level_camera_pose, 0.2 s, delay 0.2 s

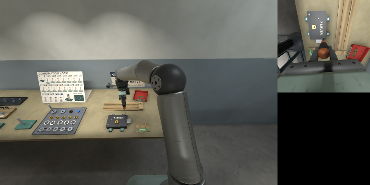R -109 541 527, -2 100 0, -10 0 99, 31. Camera 750, 0 65 76, 100 0 0
R473635382498600500490500599031

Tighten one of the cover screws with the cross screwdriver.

R473636381498600501561500579022
